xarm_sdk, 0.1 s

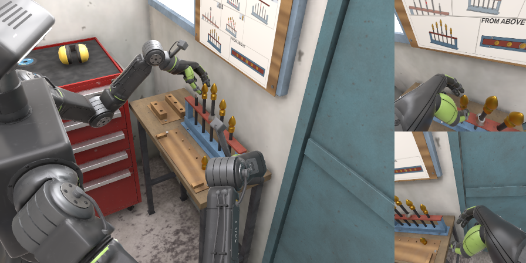R 476 -137 239, 12 67 -74, 98 -18 0, 40, tips 15 19 124, 24 75 125, 6 74 125, -10 40 66, -22 39 60. L 594 250 239, 35 -49 -80, -82 -58 0, 38, tips 15 -20 124, 24 -73 126, 6 -73 125, -10 -40 63, -22 -40 56. Base. Camera 78 -614 818, 39 69 -61, 87 -49 1
right.set_servo_cartesian([475.9, -136.5, 239.4, -179.9, -42.6, 79.5])
right.set_gripper_position(357)
right.move_thumb(15.5, 18.9, 124.2)
right.move_index(23.9, 74.5, 124.9)
right.move_middle(6.3, 74.0, 124.8)
right.move_ring(-9.7, 40.2, 66.1)
right.move_little(-21.6, 38.6, 59.8)
left.set_servo_cartesian([594.4, 249.9, 239.3, 179.8, -37.1, -54.6])
left.set_gripper_position(336)
left.move_thumb(15.2, -20.2, 124.2)
left.move_index(23.7, -73.3, 125.7)
left.move_middle(5.8, -73.0, 125.4)
left.move_ring(-9.8, -39.9, 62.5)
left.move_little(-22.1, -39.8, 55.8)
base.move(0.0, 0.0, 0.0)

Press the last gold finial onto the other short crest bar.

right.set_servo_cartesian([475.7, -136.5, 239.5, -179.9, -42.7, 79.5])
right.set_gripper_position(363)
right.move_thumb(15.6, 18.8, 124.3)
right.move_index(23.9, 74.6, 124.9)
right.move_middle(6.3, 74.0, 124.7)
right.move_ring(-9.7, 40.2, 66.2)
right.move_little(-21.4, 38.6, 59.9)
left.set_servo_cartesian([582.6, 258.4, 254.8, 179.9, -37.3, -53.7])
left.set_gripper_position(339)
left.move_thumb(15.0, -20.4, 124.3)
left.move_index(23.6, -73.3, 125.7)
left.move_middle(5.8, -72.9, 125.4)
left.move_ring(-10.2, -40.1, 65.2)
left.move_little(-21.2, -39.9, 57.5)
base.move(0.0, 0.1, 0.0)
